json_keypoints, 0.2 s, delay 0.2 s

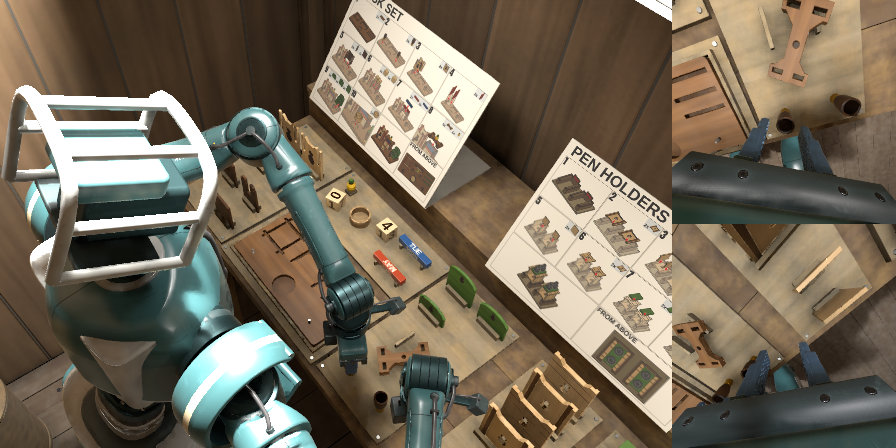R 263 -365 92, 0 0 -100, -59 -81 0, 42. L 280 -184 67, 0 -1 -100, -58 -81 1, 42. Base. Camera -95 -573 1191, 40 45 -80, 74 -67 -1
{"right": {"points": [262.1, -364.3, 212.0, 280.7, -339.6, 92.0, 244.5, -389.6, 92.0]}, "left": {"points": [280.2, -182.9, 187.5, 262.0, -208.8, 67.7, 298.1, -158.6, 67.3]}, "base": [0.0, 0.0, 0.000]}

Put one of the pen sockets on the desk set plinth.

{"left": {"points": [280.4, -185.2, 162.4, 261.9, -211.1, 42.6, 298.2, -161.0, 42.1]}, "base": [-0.2, 0.0, 0.000]}
